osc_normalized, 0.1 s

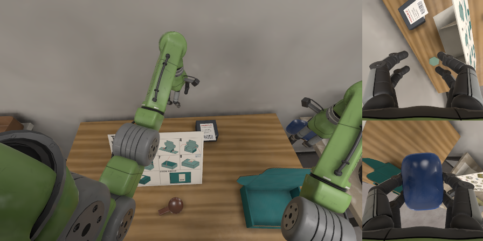R 542 -291 1171, 25 -3 -97, 81 -54 23, 61, tips 19 -40 147, 18 36 147, -18 24 145, -18 -21 145. L 594 198 1150, 14 -2 -99, -98 13 -14, 59, tips 19 38 147, 18 -38 146, -18 -37 146, -18 38 147. Base. Camera 104 24 1677, 57 19 -80, 31 -95 0

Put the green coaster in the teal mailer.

[0.001, -0.003, -0.001, 0.000, 0.000, 0.000, 0.27, 0.000, -0.012, 0.000, 0.000, 0.012, -0.001, 0.000, 0.022, 0.003, 0.000, -0.020, 0.002, 0.001, -0.003, 0.000, 0.000, 0.000, 0.000, 0.06, 0.000, 0.000, 0.000, 0.000, 0.000, 0.000, 0.000, 0.000, 0.000, 0.000, 0.000, 0.000, 0.000, 0.000, 0.000]
